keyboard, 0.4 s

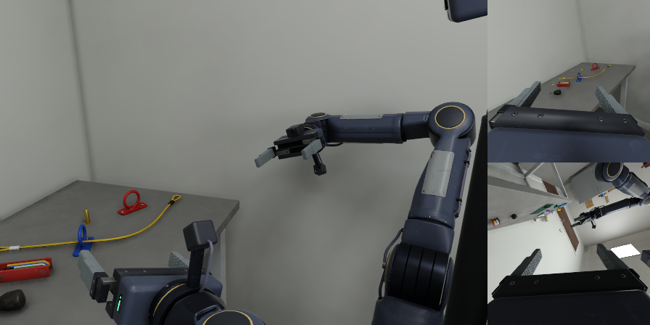R 84 292 877, -51 7 -86, 80 -33 -50, 110. L -139 291 458, -57 7 82, 78 34 52, 110. Base. Camera 522, 0 33 94, 100 0 0

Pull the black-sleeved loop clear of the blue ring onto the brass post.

R> a1 L> a1 f1 B 92 35 7.6
